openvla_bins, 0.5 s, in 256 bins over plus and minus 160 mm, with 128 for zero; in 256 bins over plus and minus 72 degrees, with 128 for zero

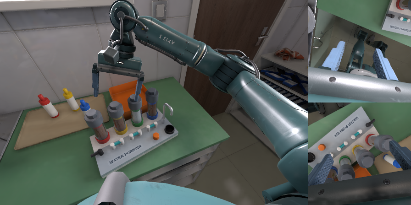R -116 -25 408, -23 85 47, -96 -11 -27, 110. L -335 40 189, 0 73 69, 86 -36 37, 56. Base. Camera 1362, 0 -73 -68

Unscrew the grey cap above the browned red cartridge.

78 142 129 138 176 138 255 128 128 128 128 128 128 129 128 128 128
